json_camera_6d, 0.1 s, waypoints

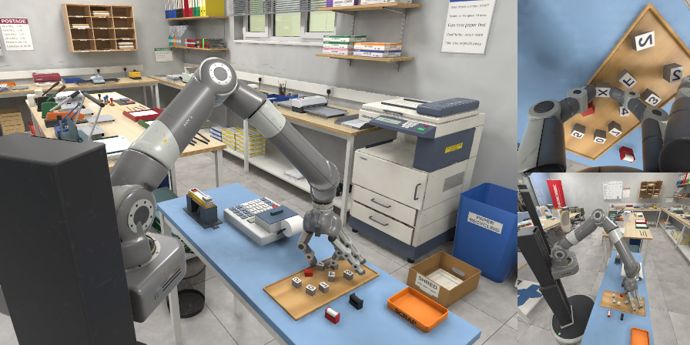R 192 271 1121, 4 94 35, 93 9 -35, 20, tips 0 -24 175, 30 118 163, 0 19 176, -30 122 159. Base. Camera 694, 0 -93 -36
{"arm": {"position": [0.192, 0.271, 1.121], "rotation": [0.359, -0.338, 0.870, 0.933, 0.095, -0.348], "gripper": 0.020, "thumb": [0.000, -0.024, 0.175], "index": [0.030, 0.118, 0.163], "middle": [0.000, 0.019, 0.176], "ring": [-0.030, 0.122, 0.159]}, "base": [0.000, 0.000, 0.000]}

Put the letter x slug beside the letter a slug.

{"arm": {"position": [0.191, 0.272, 1.121], "rotation": [0.358, -0.346, 0.867, 0.933, 0.094, -0.348], "gripper": 0.002, "thumb": [0.000, -0.004, 0.167], "index": [0.030, 0.112, 0.168], "middle": [0.000, -0.010, 0.162], "ring": [-0.030, 0.114, 0.165]}, "base": [0.000, 0.000, -0.001]}
